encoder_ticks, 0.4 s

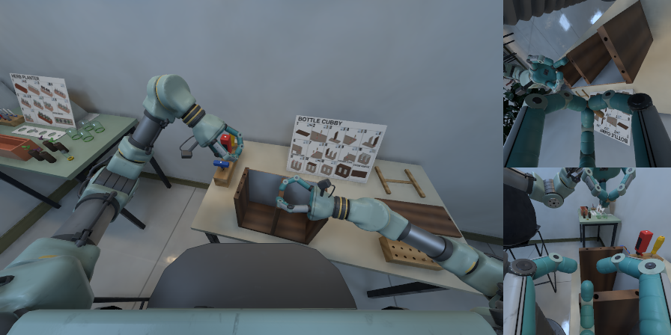R joints 17 59 -43 133 -85 21 -114, 369 -79 296, 32 93 -15, 79 -35 -50, 30, tips 0 -23 133, 20 11 133, -20 12 133. L joints 60 25 -36 101 -127 124 95, 460 42 367, -18 -65 -74, 26 69 -68, 4, tips 0 11 132, 8 -5 131, -9 -4 132. Torso joints 436. Base. Head 0 49. Camera 104 -1 729, 66 0 -75, 0 -100 0
2236,2725,1556,3558,1081,2291,756,30,0,-23,133,20,11,133,-20,12,133,2726,2332,1641,3201,606,3461,3132,4,0,11,132,8,-5,131,-9,-4,132,436,0,0,2048,2049,2603

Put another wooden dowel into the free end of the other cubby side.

2237,2725,1555,3559,1080,2291,758,30,0,-23,133,19,11,133,-19,12,133,2616,2301,1774,3222,614,3473,3350,0,0,0,124,-2,5,122,3,5,120,436,0,0,2048,2049,2603
